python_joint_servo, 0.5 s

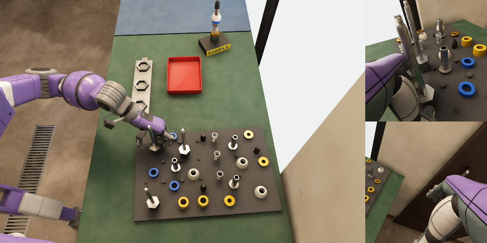R joints 135 30 -65 118 -96 111 -97, 417 -46 381, 0 0 -100, 100 0 0, 96, tips 15 -12 123, 21 106 124, 4 106 125, -13 107 122. L joints 11 47 12 124 48 -64 38, 434 301 34, 8 -36 -93, -98 -22 0, 28, tips 16 -17 107, 16 -77 107, 6 -43 74, -10 -40 66. Torso joints 437. Base. Camera 611 -33 806, -12 50 -86, 98 17 -4
right.servo_j([2.361, 0.524, -1.132, 2.054, -1.677, 1.938, -1.689])
right.gripper.move(0.096)
right.move_thumb(0.015, -0.012, 0.123)
right.move_index(0.021, 0.106, 0.124)
right.move_middle(0.004, 0.106, 0.125)
right.move_ring(-0.013, 0.107, 0.122)
left.servo_j([0.184, 0.826, 0.217, 2.165, 0.845, -1.126, 0.663])
left.gripper.move(0.028)
left.move_thumb(0.016, -0.017, 0.107)
left.move_index(0.016, -0.077, 0.107)
left.move_middle(0.006, -0.043, 0.074)
left.move_ring(-0.010, -0.040, 0.066)
torso.move(0.437)
base.move(0.000, 0.000, 0.000)

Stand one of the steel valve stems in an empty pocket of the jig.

right.servo_j([2.361, 0.523, -1.132, 2.052, -1.678, 1.938, -1.689])
left.servo_j([0.180, 0.815, 0.204, 2.149, 0.833, -1.105, 0.651])
left.gripper.move(0.023)
left.move_thumb(0.016, -0.022, 0.106)
left.move_index(0.016, -0.073, 0.107)
left.move_middle(0.006, -0.044, 0.075)
